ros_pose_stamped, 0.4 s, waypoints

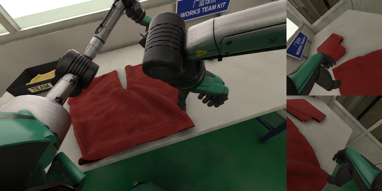R 424 69 900, 1 3 -100, 83 -56 -1, 51, tips 15 14 124, 21 80 125, 4 80 125, -13 81 122, -28 83 109. L 697 328 919, -3 -3 -100, -78 63 1, 52, tips 15 -13 124, 21 -81 125, 4 -81 125, -12 -81 121, -28 -82 109. Base. Head 33 33. Camera 196 49 1163, 52 46 -72, 52 -84 -15
right_pose: {position: {x: 0.4244, y: 0.0690, z: 0.9001}, orientation: {x: -0.884, y: -0.467, z: -0.012, w: 0.009}}
right_gripper: {position: 0.0511}
right_thumb: {thumb_x: 0.0151, thumb_y: 0.0136, thumb_z: 0.1239}
right_index: {index_x: 0.0212, index_y: 0.0798, index_z: 0.1251}
right_middle: {middle_x: 0.0038, middle_y: 0.0798, middle_z: 0.1248}
right_ring: {ring_x: -0.0128, ring_y: 0.0806, ring_z: 0.1220}
right_little: {little_x: -0.0275, little_y: 0.0826, little_z: 0.1091}
left_pose: {position: {x: 0.6970, y: 0.3278, z: 0.9189}, orientation: {x: 0.431, y: -0.902, z: 0.004, w: 0.021}}
left_gripper: {position: 0.0525}
left_thumb: {thumb_x: 0.0148, thumb_y: -0.0133, thumb_z: 0.1242}
left_index: {index_x: 0.0206, index_y: -0.0806, index_z: 0.1254}
left_middle: {middle_x: 0.0039, middle_y: -0.0809, middle_z: 0.1250}
left_ring: {ring_x: -0.0122, ring_y: -0.0808, ring_z: 0.1213}
left_little: {little_x: -0.0276, little_y: -0.0825, little_z: 0.1094}
base: {forward: 0.0000, left: 0.0000, turn_left: 0.000}
head: {pan: 0.575, tilt: 0.575}

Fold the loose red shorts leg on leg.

right_pose: {position: {x: 0.4059, y: 0.0781, z: 0.8623}, orientation: {x: -0.890, y: -0.455, z: -0.003, w: 0.013}}
right_thumb: {thumb_x: 0.0152, thumb_y: 0.0134, thumb_z: 0.1239}
right_index: {index_x: 0.0211, index_y: 0.0799, index_z: 0.1251}
right_middle: {middle_x: 0.0038, middle_y: 0.0799, middle_z: 0.1248}
right_ring: {ring_x: -0.0128, ring_y: 0.0808, ring_z: 0.1220}
right_little: {little_x: -0.0274, little_y: 0.0825, little_z: 0.1090}
left_pose: {position: {x: 0.7365, y: 0.3072, z: 0.8728}, orientation: {x: 0.418, y: -0.908, z: -0.007, w: 0.014}}
left_thumb: {thumb_x: 0.0150, thumb_y: -0.0127, thumb_z: 0.1240}
left_middle: {middle_x: 0.0037, middle_y: -0.0808, middle_z: 0.1249}
left_ring: {ring_x: -0.0122, ring_y: -0.0813, ring_z: 0.1211}
left_little: {little_x: -0.0276, little_y: -0.0823, little_z: 0.1092}
base: {forward: -0.0001, left: 0.0000, turn_left: 0.000}
head: {pan: 0.573, tilt: 0.574}
